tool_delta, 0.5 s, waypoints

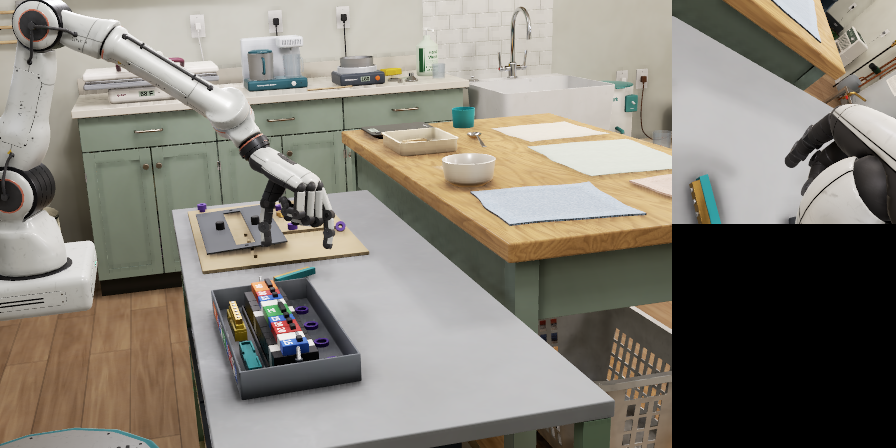R -105 505 1675, -5 99 -14, 97 1 -23, 74, tips 21 1 177, 22 131 178, 9 62 105, -14 57 94, -31 55 84. Base. Camera 605, -1 27 96, 100 5 0

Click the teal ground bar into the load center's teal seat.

R527483510485486432501t500500500i500500500m500500500r500500500l500500500
